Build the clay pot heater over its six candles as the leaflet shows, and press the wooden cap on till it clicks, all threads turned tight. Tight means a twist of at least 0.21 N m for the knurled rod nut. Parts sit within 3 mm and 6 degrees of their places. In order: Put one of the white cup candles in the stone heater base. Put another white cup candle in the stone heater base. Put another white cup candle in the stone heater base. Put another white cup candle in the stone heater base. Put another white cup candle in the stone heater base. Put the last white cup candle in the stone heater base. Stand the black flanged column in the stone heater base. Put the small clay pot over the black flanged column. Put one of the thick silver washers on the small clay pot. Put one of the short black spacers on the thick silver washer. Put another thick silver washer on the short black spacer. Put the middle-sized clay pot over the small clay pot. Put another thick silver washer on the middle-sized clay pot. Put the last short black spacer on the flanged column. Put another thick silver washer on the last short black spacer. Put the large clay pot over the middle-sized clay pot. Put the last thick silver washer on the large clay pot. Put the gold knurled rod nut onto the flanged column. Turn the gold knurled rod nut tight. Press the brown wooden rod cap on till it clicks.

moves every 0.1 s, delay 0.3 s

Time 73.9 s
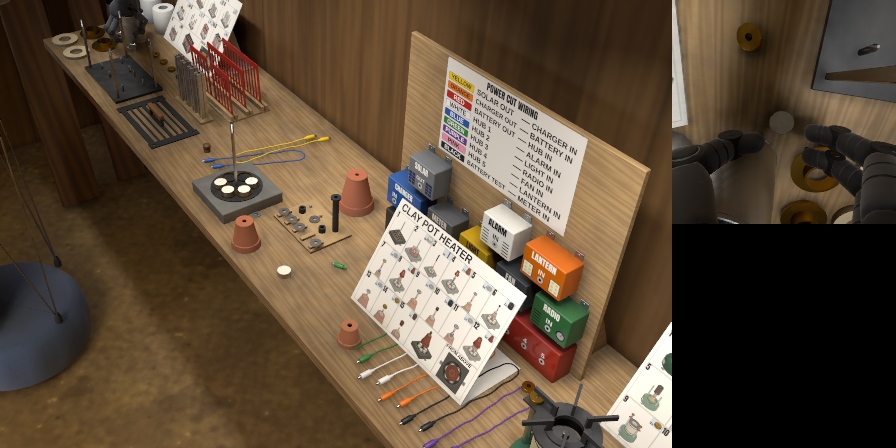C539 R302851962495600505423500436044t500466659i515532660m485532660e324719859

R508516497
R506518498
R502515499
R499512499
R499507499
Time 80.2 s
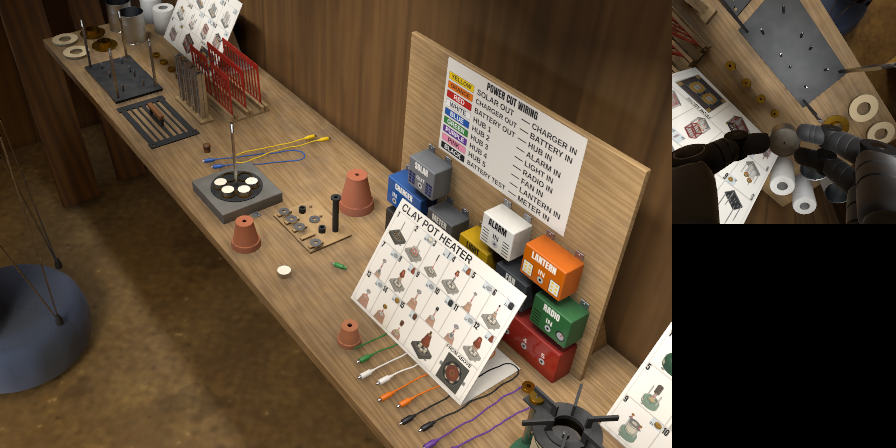C539 R321795934501600506401500517028t500473659i515523660m485523660e349677828

B497468500
B496464500
B495460500
B495457500
B495453500
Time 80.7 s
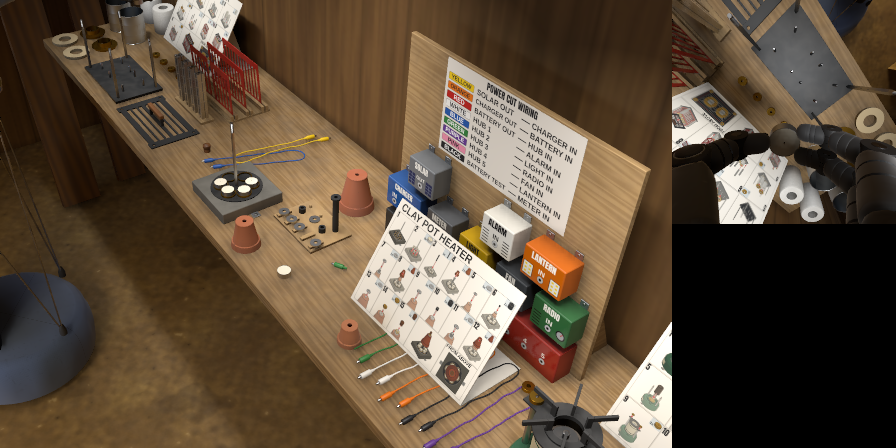C539 R329795920501600506401500517028t500473659i515523660m485523660e357677814

B495451500
B494448500
B494445500
B494443500
B494441499
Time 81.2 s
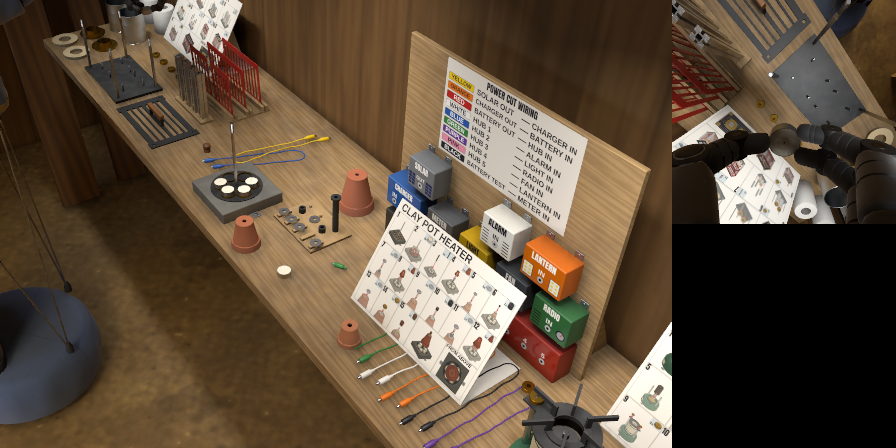C539 R342795898501600507401500517028t500473659i515523660m485523660e369677792

B493439500
B493437500
B493436500
B493435500
B493435500
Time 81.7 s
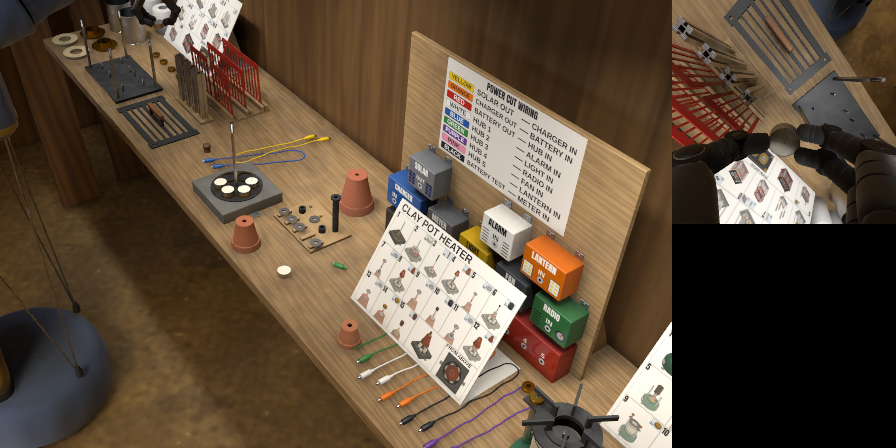C539 R358795870501600507401500517028t500473659i515523660m485523660e385677764

B493433500
B493434500
B492434499
B492435499
B493435500
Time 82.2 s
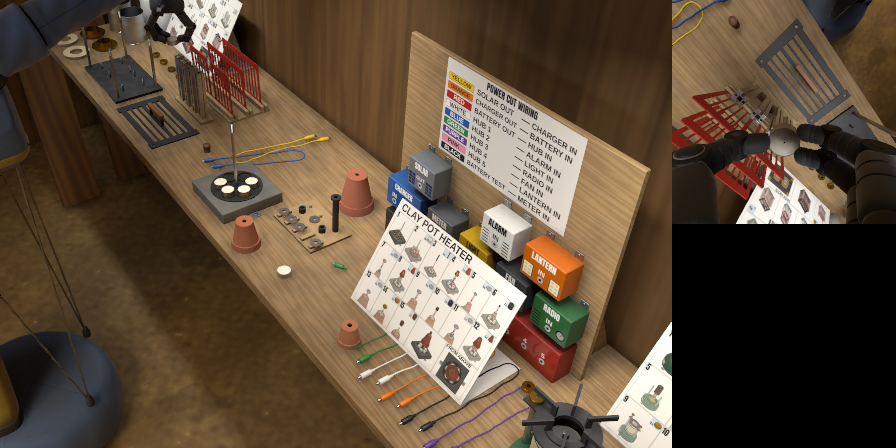C539 R375794838501600507401500517028t500473659i515523660m485523660e402677733

B493436500
B493437500
B494439500
B494441500
B493443500
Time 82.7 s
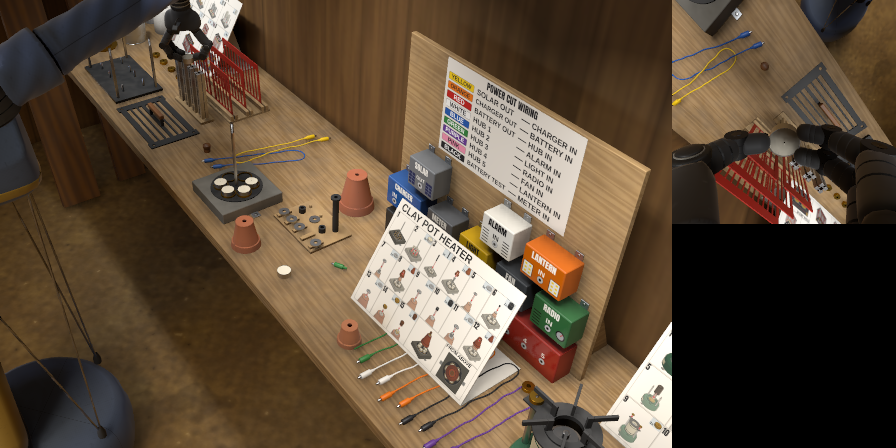C539 R392794807501600507401500517028t500473659i515523660m485523660e419677701

B494445500
B494448500
B494449500
B495453500
B496456500
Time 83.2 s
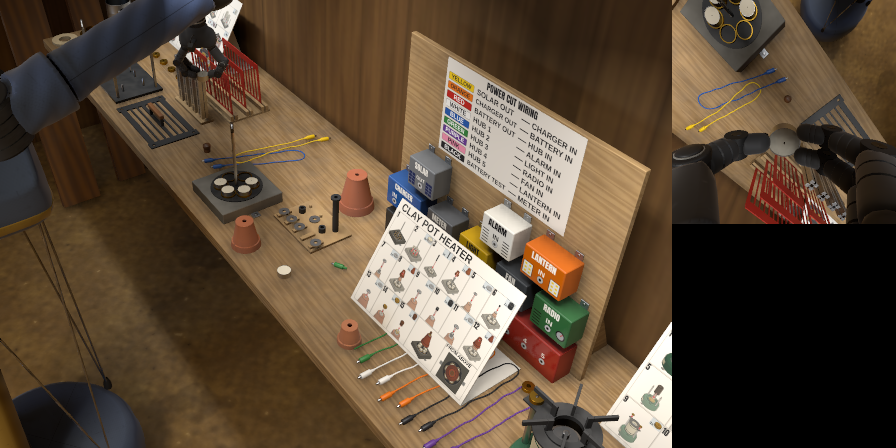C539 R407794781501600507401500517028t500473659i515523660m485523660e434677675

Rt500506499i500491496m500493497 B496459500
B496463500
B496466500
B497471500
B497474500
